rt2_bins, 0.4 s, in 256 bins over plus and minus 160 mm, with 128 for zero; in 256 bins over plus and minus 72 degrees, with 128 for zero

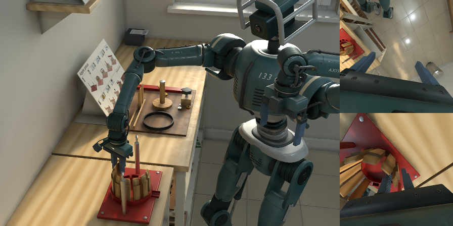R 549 -222 95, 1 -1 -100, 26 -97 2, 28. L 334 319 479, 0 0 -100, 0 100 0, 110. Base. Camera 1185 964 1158, -51 -69 -52, -81 59 1

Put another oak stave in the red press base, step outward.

0 124 124 171 128 128 128 190 128 128 128 128 128 128 0 128 128 128
